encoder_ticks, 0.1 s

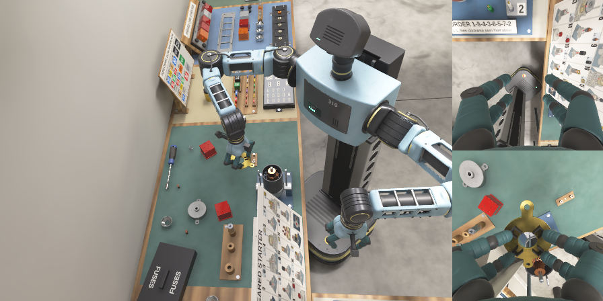R joints 94 50 -92 121 -88 89 53, 400 -150 1006, 1 0 -100, -95 -30 -1, 37, tips 19 -27 112, 19 27 113, -19 27 113, -19 -27 113. L joints 136 77 -124 118 -76 95 -6, 397 329 1080, 0 -1 -100, 71 -71 1, 50, tips 19 33 131, 19 -33 132, -19 -33 131, -19 34 131. Torso joints 728. Base. Camera 801 520 2124, -28 -53 -80, -76 63 -16
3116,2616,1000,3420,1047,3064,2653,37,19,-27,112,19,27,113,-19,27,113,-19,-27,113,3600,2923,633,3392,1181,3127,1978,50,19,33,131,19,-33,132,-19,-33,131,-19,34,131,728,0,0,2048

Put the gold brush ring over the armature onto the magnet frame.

3132,2493,1029,3451,1087,3083,2618,22,19,-18,109,19,13,106,-19,12,106,-19,-12,106,3600,2924,633,3392,1180,3126,1978,50,19,34,130,19,-33,132,-19,-33,131,-19,34,131,728,0,0,2048
